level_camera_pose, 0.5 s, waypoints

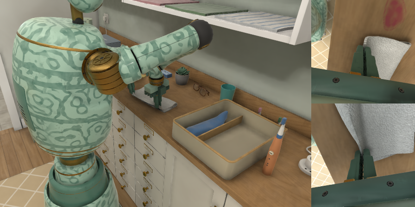R 28 567 989, 9 99 7, 76 -11 64, 4. L -106 567 1131, 15 98 12, 75 -19 64, 3. Base. Camera 600, 2 49 87, 100 -3 0
R507642497509599507576489564004 L473642533515598512575481564003 B500500500

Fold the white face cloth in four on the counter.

R513634500508599508571489569000 L478634534511599510571485569002
